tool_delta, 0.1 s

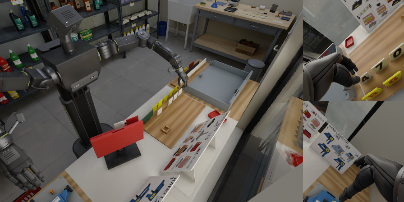R -357 534 224, 0 100 0, 78 0 -62, 81, tips 13 -10 103, 18 89 104, 3 90 105, -11 90 102, -24 88 86. L 241 825 998, -6 100 4, -78 -7 62, 12, tips 13 -27 105, 20 -52 105, 5 -51 106, -9 -34 55, -18 -33 50. Base. Camera 937, 1 70 71, 100 -2 0

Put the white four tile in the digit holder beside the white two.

R500500500 L497499507500499500501t500500500i500500500m500500500r500500500l501500500
